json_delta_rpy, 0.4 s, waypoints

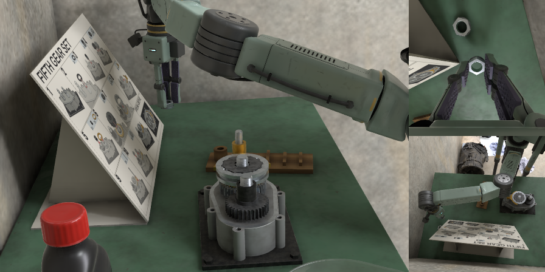R 814 -214 59, 2 0 -100, -9 -100 0, 26. Base. Camera 196 985 527, 37 -84 -39, -92 -38 -5

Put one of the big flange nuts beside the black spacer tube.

{"arm": {"position": {"x": -49.7, "y": 86.1, "z": 19.3}, "rotation": {"roll": -0.1, "pitch": 0.7, "yaw": 25.4}, "grip": 0.14}, "base": {"forward": 0.4, "left": -0.3, "turn_left": 0.0}}
